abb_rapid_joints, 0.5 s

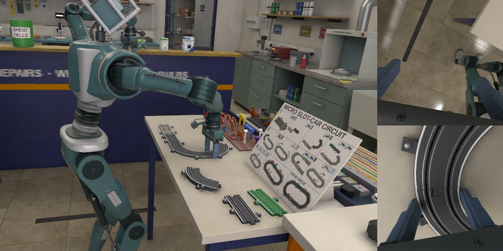R joints 89 59 -114 106 -98 65 -125, 421 -291 7, 1 1 -100, 10 100 1, 57. L joints 13 129 -9 108 128 -85 8, 325 446 319, 0 0 -100, 0 -100 0, 110. Torso joints 432. Base. Camera -359 -1364 581, 49 81 -33, 86 -50 6
T_ROB_R: MoveAbsJ [88.8,58.9,-114.3,106.0,-98.2,65.4,-125.4], vmax, fine, tool0;
T_ROB_R: g_MoveTo 57.2;
T_ROB_L: MoveAbsJ [12.8,128.7,-8.9,107.6,127.8,-84.8,8.4], vmax, fine, tool0;
T_ROB_L: g_MoveTo 110.0;
Set_torso [431.6];
Set_base [0.0,0.0,0.0];

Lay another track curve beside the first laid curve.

T_ROB_R: MoveAbsJ [88.8,58.4,-114.2,105.4,-97.4,66.2,-125.9], vmax, fine, tool0;
T_ROB_R: g_MoveTo 72.5;
T_ROB_L: MoveAbsJ [12.7,128.7,-8.8,107.5,127.9,-84.9,8.4], vmax, fine, tool0;
Set_base [-0.1,-0.1,0.0];
